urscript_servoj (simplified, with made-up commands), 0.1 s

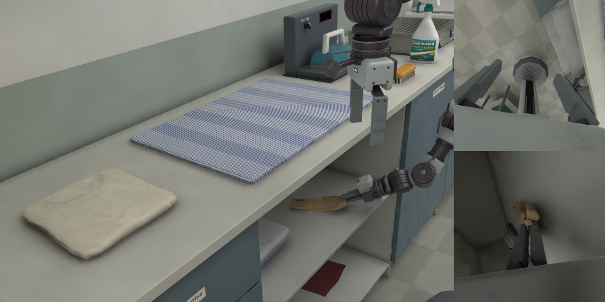R joints -29 40 -25 89 42 -14 -45, 345 -483 503, 80 -38 -47, -46 11 -88, 6. L joints 148 12 -133 84 -74 58 148, 503 150 1076, 0 0 -100, 0 -100 0, 104. Torso joints 564. Camera 791 920 1423, -2 -90 -43, -99 7 -8
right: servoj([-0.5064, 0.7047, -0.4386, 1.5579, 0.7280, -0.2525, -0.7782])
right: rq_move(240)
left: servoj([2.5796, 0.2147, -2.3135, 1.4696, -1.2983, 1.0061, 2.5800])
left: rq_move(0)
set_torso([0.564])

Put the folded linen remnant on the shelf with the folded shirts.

right: servoj([-0.5290, 0.7074, -0.4458, 1.5586, 0.6990, -0.2807, -0.7660])
